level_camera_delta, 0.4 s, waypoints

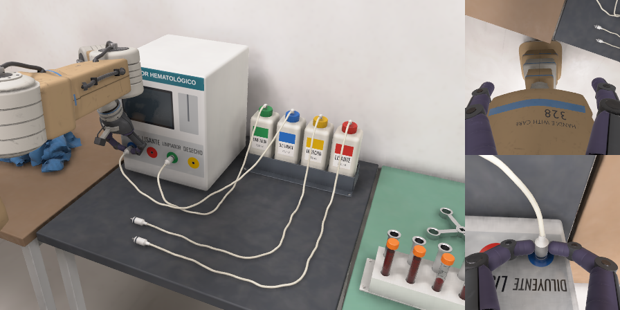R -276 618 1055, 14 94 32, -92 0 40, 15, tips 0 -17 129, 0 14 130. L -521 202 782, 0 100 0, 100 0 -6, 126, tips 0 75 146, 0 -74 147. Camera 695, 1 51 86, 100 -2 0

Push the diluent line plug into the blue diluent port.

R500470470499479499512t500494500i500506500 L500500500
